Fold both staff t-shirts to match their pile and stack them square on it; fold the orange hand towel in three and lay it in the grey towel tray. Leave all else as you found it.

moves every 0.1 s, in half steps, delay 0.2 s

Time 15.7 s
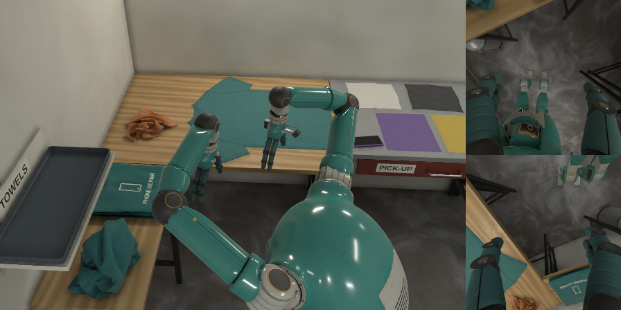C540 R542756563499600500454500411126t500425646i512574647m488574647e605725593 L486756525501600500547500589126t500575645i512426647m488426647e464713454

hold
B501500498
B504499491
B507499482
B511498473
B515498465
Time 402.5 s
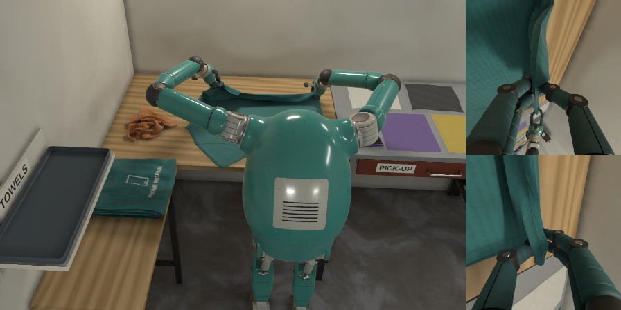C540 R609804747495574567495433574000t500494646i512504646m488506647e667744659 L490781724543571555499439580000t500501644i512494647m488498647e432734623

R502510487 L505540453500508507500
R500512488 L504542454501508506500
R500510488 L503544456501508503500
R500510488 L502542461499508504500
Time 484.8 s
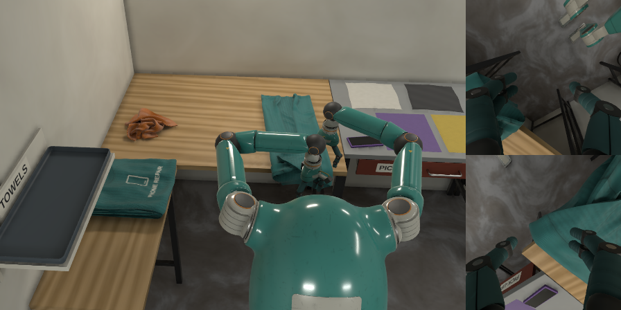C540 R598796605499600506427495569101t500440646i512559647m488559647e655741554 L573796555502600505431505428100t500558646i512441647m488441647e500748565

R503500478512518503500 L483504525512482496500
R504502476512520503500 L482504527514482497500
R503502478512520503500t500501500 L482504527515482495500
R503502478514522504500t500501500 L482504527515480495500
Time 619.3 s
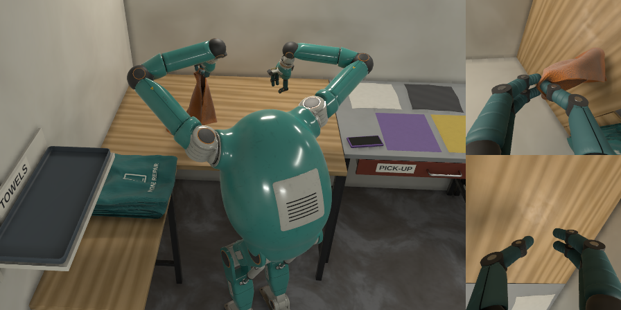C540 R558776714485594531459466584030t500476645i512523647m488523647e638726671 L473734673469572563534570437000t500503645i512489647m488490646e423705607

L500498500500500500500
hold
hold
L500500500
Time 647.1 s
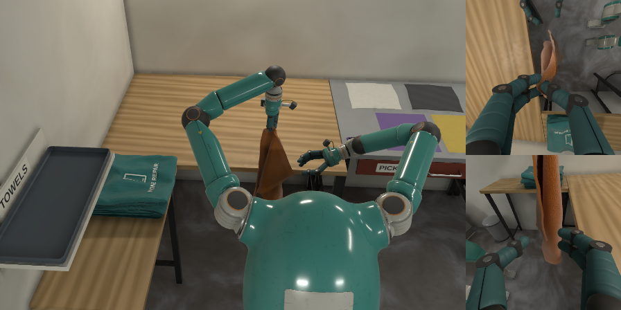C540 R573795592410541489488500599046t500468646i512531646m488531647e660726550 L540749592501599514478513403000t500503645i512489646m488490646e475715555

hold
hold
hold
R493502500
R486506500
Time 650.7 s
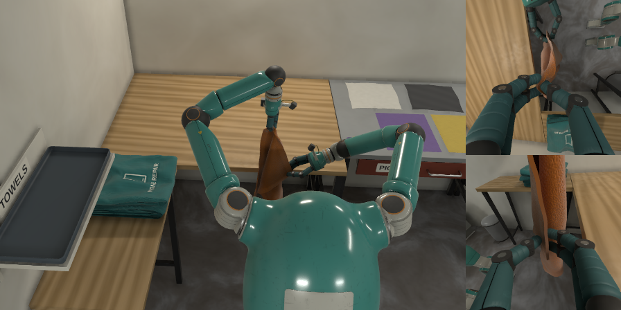C540 R561801592409541489488500599002t500490646i512510647m488509647e653731555 L540749591501599514478513403000t500503645i512489646m488490646e475715555

Rt500506499i500493499m500493499
Rt500502499i500492499m500492499
Rt500508497i500492497m500493497
Rt500519491i500485493m500485493
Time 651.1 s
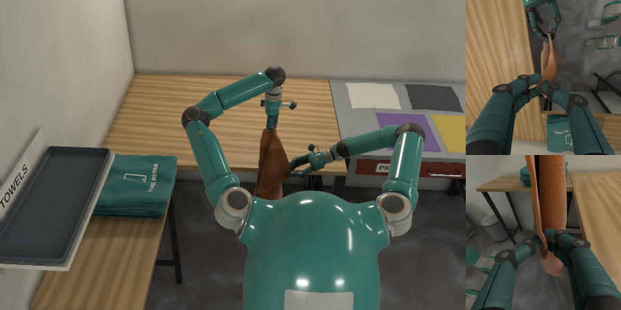C540 R561801592409541489488500599001t500490647i512508649m488508649e653731555 L540749591501599514478513403000t500503645i512489646m488490646e475715555

Rt500528484i500479488m500479488
Rt500530482i500477487m500477487
Rt500529483
hold
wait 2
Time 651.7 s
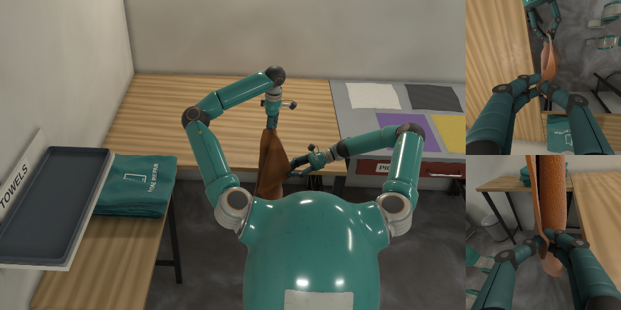C540 R561801592409541489488500599000t500491647i512507648m488506648e653731555 L540749591501599514478513403000t500503645i512489646m488490646e475715555

hold
hold
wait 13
R504500498500504500500 L500502500
R509500497502510501500
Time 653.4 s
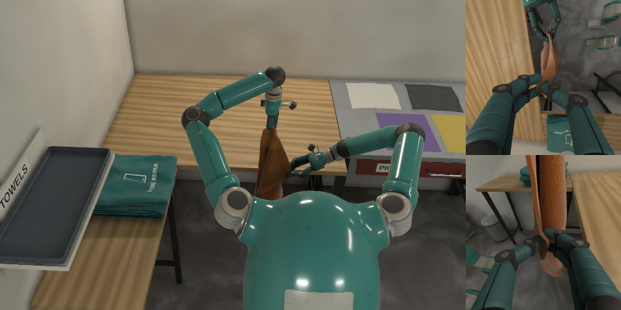C540 R561801592409541489488500599000t500491647i512507648m488506648e653731555 L540749591501599514478513403000t500503645i512489646m488490646e475715555

R512500496501512503500 L500504500
R512500496499512502500e522496488 L500504500503500499500
R511498495500514500500e523494487 L499506502
R511498495500514500500e527496484 L499506502
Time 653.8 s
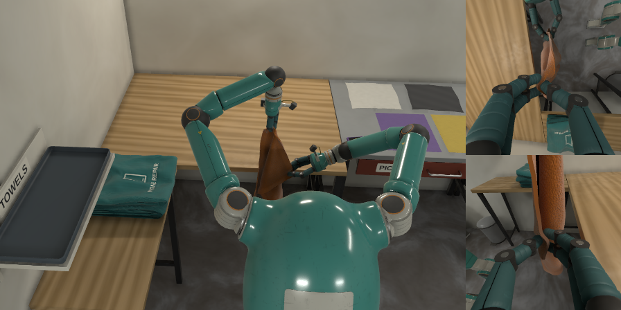C540 R563801592408540495495500600000t500491647i512507648m488506648e658731552 L540750591501599514478514403000t500503645i512489646m488490646e474715555

R512498496499514502500e530504484 L500506500500498500500
R514500497501516503500e534506482 L500508500
R515498495502516501500 L500508500
R515498495500516500500m500478488 L500510500
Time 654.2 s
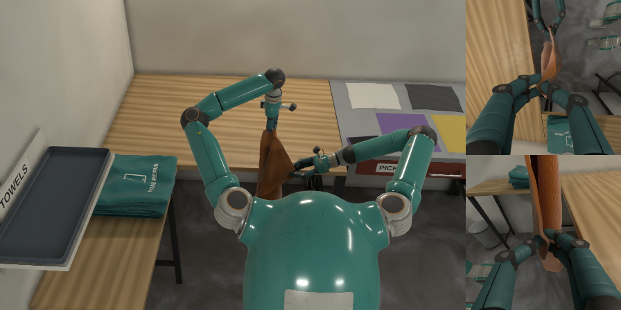C540 R566800591408539505506500600000t500492646i512507648m488506648e664731549 L540751592501599515479515403000t500503645i512489646m488490646e474716555

R515496495500518500500 L500508500500498500500
R518498495499518502500 L500510500
R519496496501518503500 L500510500503498499500
R517496497502518501500 L499512502
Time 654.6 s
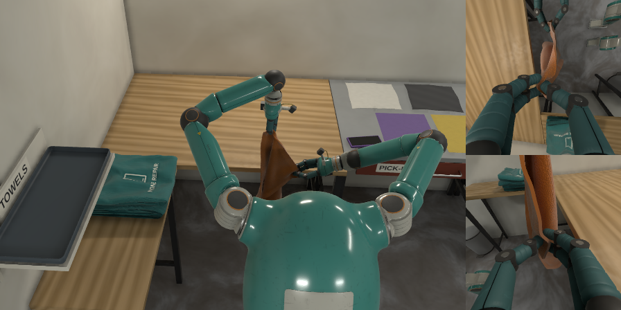C540 R570800591410539519520500598000t500492646i512507648m488506648e672733544 L540753592501599515480515403000t500503645i512489646m488490646e474717556

R517496497502518501500 L500512500
R518496498499520502500 L500512500
R521496497498520499500 L500514500500498500500
R521494497499518497500 L499516502
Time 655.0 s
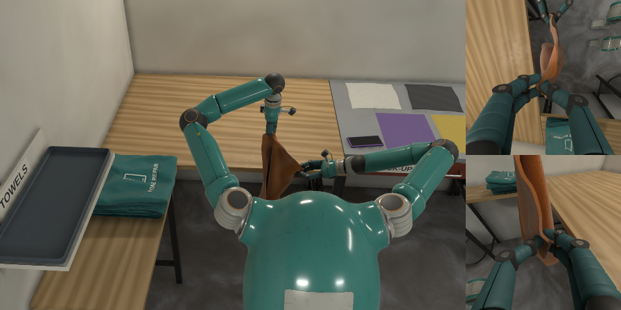C540 R574799590413538531534500594000t500493646i512507648m488506648e680741538 L540756592501599516481516403000t500503645i512489646m488490646e473718556

R523492498498518496500 L499518502500498500500
R526490498496518492500 L500520500501496498500
R527488499494520491500 L500522500
R526486498496520492500 L499522502503498499500
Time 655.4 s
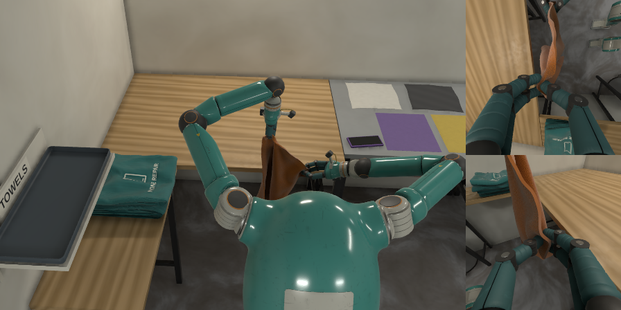C540 R579798590419542542547501588000t500493646i512507648m488506647e688749530 L540760592501599516483516403000t500503645i512489646m488490646e472720556

R523486498496520492500 L499522502503496499500
R519486500495518489500 L501520503
R516488501493510486500 L499518502500498500500
R515488503491500485500 L500516500500498500500
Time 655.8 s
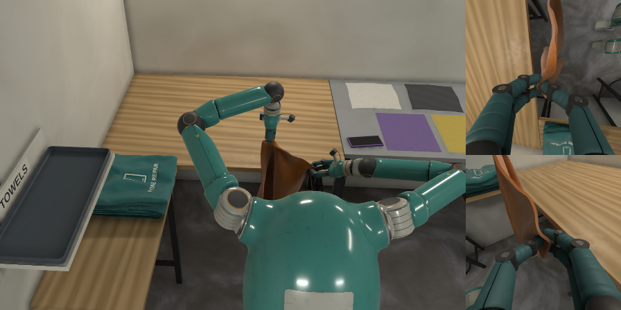C540 R584795590429548552559500581000t500493646i512507648m488506647e691752525 L540764592501598518486518403000t500503645i512489646m488490646e471722556

R512488503489496483500 L500514500
R511488502488494482500e487446513 L499514502501498498500
R511488502488492482500 L499512502e498500499
R511488502489492481500 L500512500500498500500
